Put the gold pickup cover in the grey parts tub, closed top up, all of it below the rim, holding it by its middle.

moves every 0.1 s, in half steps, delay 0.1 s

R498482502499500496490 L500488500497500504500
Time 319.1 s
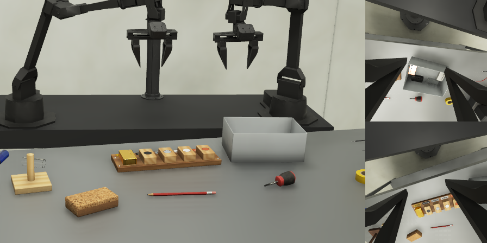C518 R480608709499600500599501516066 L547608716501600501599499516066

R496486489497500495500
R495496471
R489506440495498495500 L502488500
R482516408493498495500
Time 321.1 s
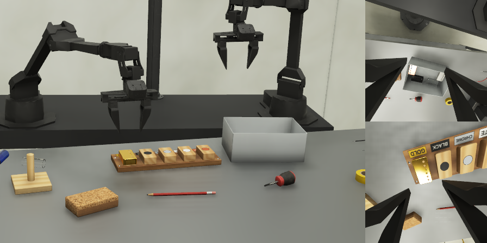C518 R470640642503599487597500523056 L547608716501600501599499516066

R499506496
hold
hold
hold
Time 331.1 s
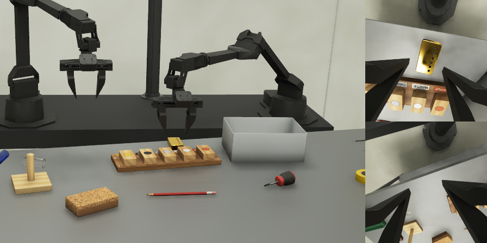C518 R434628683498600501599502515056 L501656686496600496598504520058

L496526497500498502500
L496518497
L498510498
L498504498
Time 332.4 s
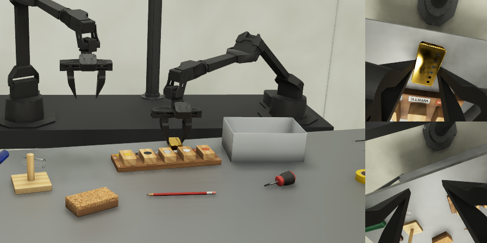C518 R434628683498600501599502515056 L501662686496600497598504521037

L498486498498500502490
L498466498497500504490
L500438498495500507500
L498400498490500511500
L495360493485500516500
L497320491480500521500
L506300491480502523500
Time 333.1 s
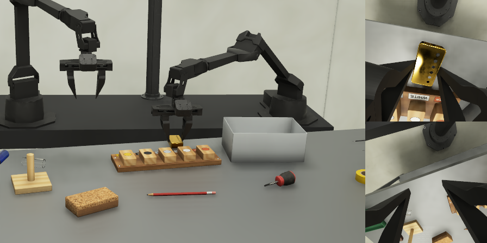C518 R434628683498600501599502515056 L501659686496600497598505521037

L530304491480502521500
L558322493
L590356494488504512500
L616394494493504507500
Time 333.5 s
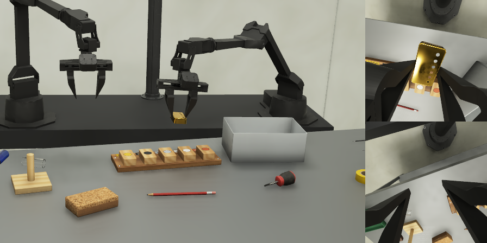C518 R434628683498600501599502515056 L504638685489599491597512519037

L635422491495504505500
L644440489497504504500
L648450489498504502500
L649456491500504500500
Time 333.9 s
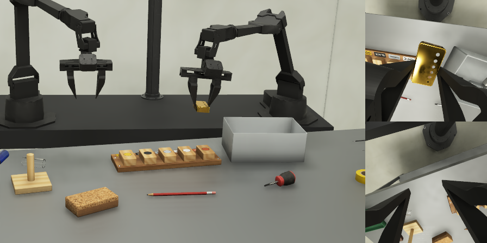C518 R434628683498600501599502515056 L522631685490599492598512516037

L651460494500504500500
L651460494500504498500
L643464494498504498500
L630470496498502498500
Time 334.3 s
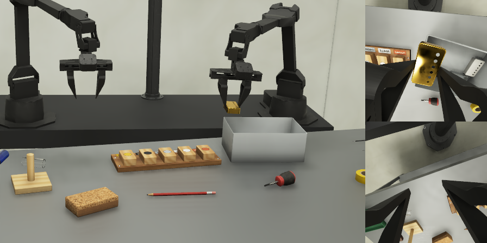C518 R434628683498600501599502515056 L548630683493600497599508513037

L608476497496502499500
L586482495
L558486495494500501500
L535490497
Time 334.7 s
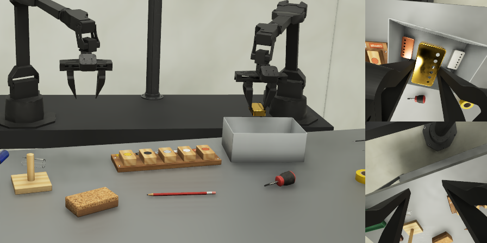C518 R434628683498600501599502515056 L564632683495600500599505512037

L518488501
L510486502
hold
hold
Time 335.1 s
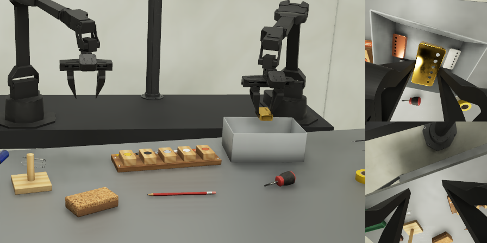C518 R434628683498600501599502515056 L567635683495600500599505512037

hold
hold
L503492496492500501500
L501520494494500501500
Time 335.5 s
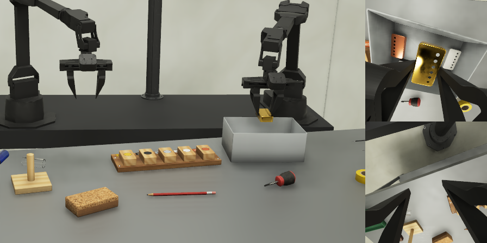C518 R434628683498600501599502515056 L567636683495600500599505512037

L499552494
L499580496496500499500
L499596496
L498596498
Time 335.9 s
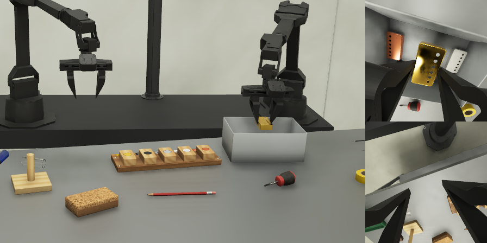C518 R434628683498600501599502515056 L567644682495600498599505512037

L498580498
L498564500498500500500
L498546500
L498532500
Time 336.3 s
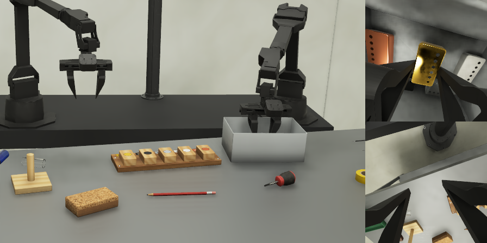C518 R434628683498600501599502515056 L567656682496600498599504512037

L498522500
L498514500
L498510500
hold
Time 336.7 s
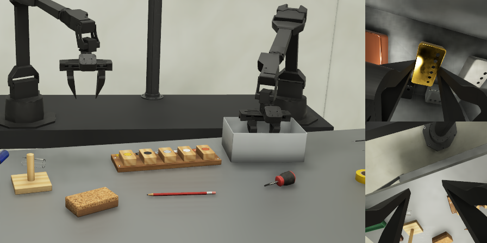C518 R434628683498600501599502515056 L567661682496600498599504512037

L498502500
hold
hold
L498500502500500500519
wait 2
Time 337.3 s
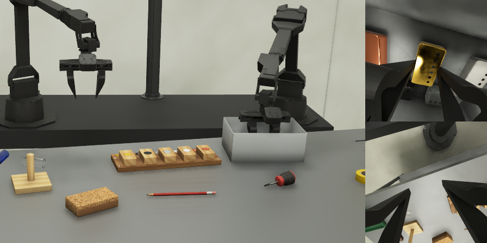C518 R434628683498600501599502515056 L567661682496600498599504512039

L498498500
L496484497498500502500
L493460495496500501500
L491428492493500503500
L492390489489500504500
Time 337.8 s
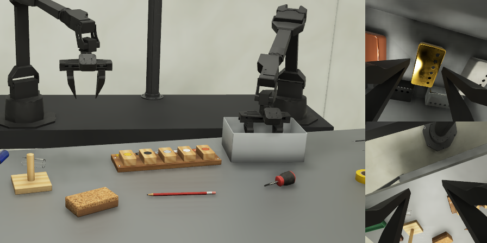C518 R434628683498600501599502515056 L567661682496600499599504512056

L494356487
L496332487
L499324492
L503322494
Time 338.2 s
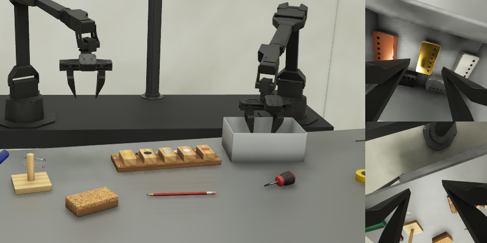C518 R434628683498600501599502515056 L566649682496600499599504512056

L508324503489500504500
L512326516489502504500
L519342535
L523366556491502503500
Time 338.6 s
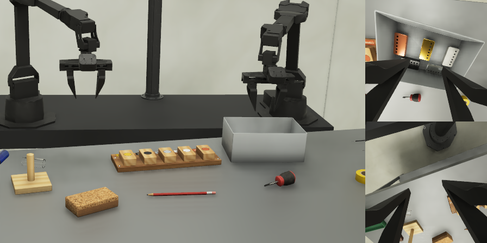C518 R434628683498600501599502515056 L567629682496600499599504512056

L528392567
L527414569493500503500
L527436561
L521450546
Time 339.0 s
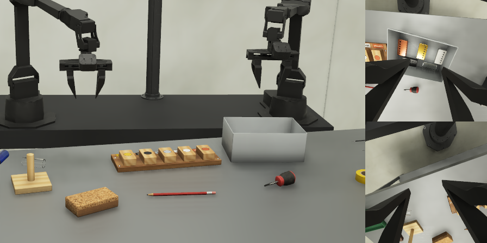C518 R434628683498600501599502515056 L570615690496600498599504511056

L515460533
hold
hold
hold
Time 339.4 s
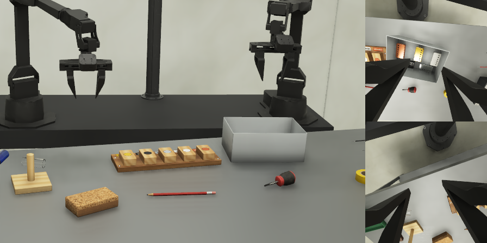C518 R434628683498600501599502515056 L572611695496600499599504511056

hold
hold
hold
hold
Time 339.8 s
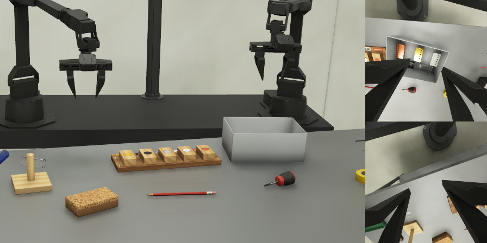C518 R434628683498600501599502515056 L572611696496600499599504511056

hold
hold
hold
hold
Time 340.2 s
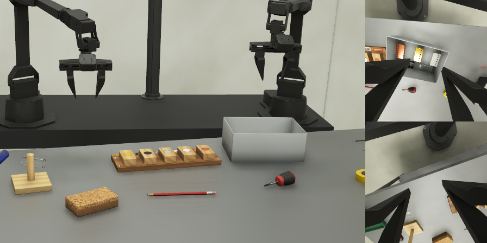C518 R434628683498600501599502515056 L572611696496600499599504511056

done
